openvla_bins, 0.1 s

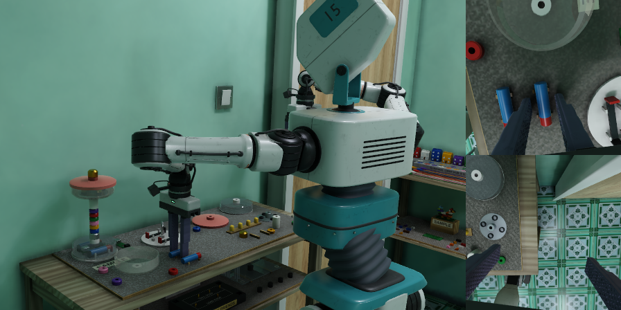R 255 -22 1904, -4 98 21, 81 -10 58, 128. L -157 277 1506, -3 98 21, -72 -17 68, 36. Base. Camera 621, 3 -98 -21

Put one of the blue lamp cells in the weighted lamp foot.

128 128 128 128 128 128 255 128 128 128 128 128 129 0 128 128 128
